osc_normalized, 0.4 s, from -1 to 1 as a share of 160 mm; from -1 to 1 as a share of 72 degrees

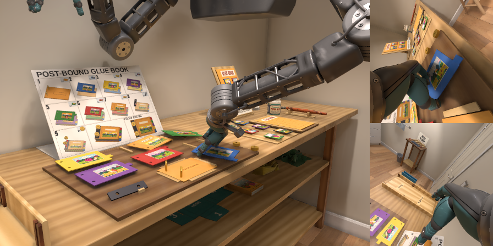R 506 -214 432, 0 0 -100, 100 0 0, 96, tips 15 -12 123, 21 106 124, 4 106 125, -13 107 122. L 195 35 22, 19 -53 -82, 97 23 7, 53, tips 16 -11 124, 21 -42 64, 3 -117 125, -10 -41 66. Base. Camera 883 596 333, -71 -67 -24, -69 73 0

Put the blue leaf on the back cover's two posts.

[0.000, 0.000, 0.000, 0.000, 0.000, 0.000, -1.00, 0.000, 0.000, 0.000, 0.000, 0.000, 0.000, 0.000, 0.000, 0.000, 0.000, 0.000, 0.000, 0.018, 0.009, 0.400, 0.000, 0.001, 0.014, 0.20, -0.009, 0.020, 0.012, 0.000, 0.000, 0.000, 0.000, 0.000, 0.000, 0.000, 0.000, 0.000, 0.000, 0.000, 0.000]
